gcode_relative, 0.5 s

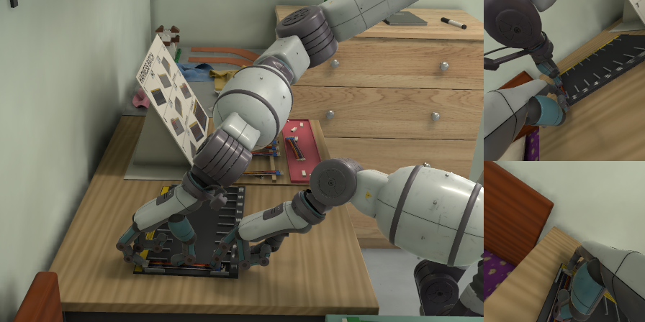R 734 242 6, 1 1 -100, 100 -2 1, 30, tips 24 26 132, 24 98 136, 9 55 93. L 545 273 10, 6 -1 -100, -100 4 -6, 0, tips 44 -96 117, 40 -142 147, 7 -50 81. Base. Camera 594 1237 697, -1 -91 -42, -100 0 3

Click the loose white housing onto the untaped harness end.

T1 G91 G1 X3.3 Y0.0 Z0.5 A0.0 B0.0 C0.0 S15.1
T1 M100 (thumb) 1.0 -3.4 0.5
T1 M100 (index) 0.7 -4.3 -1.8
T2 G91 G1 X0.1 Y-0.3 Z0.2 A0.2 B0.0 C-0.2 S0.0
T2 M100 (index) -0.3 5.8 1.3
